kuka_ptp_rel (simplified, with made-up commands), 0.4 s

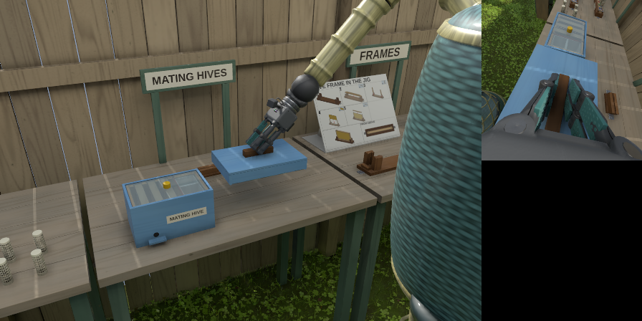R joints 128 32 23 116 48 -11 51, 707 -84 1065, 25 68 -69, 94 -35 -1, 22. Torso joints 791. Base. Camera -78 685 1553, 67 -60 -44, -67 -74 -2

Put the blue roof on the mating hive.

PTP_REL {A1 -0.11, A2 -10.26, A3 1.95, A4 -7.21, A5 2.51, A6 -3.64, A7 6.34}
GRIP(12.1)
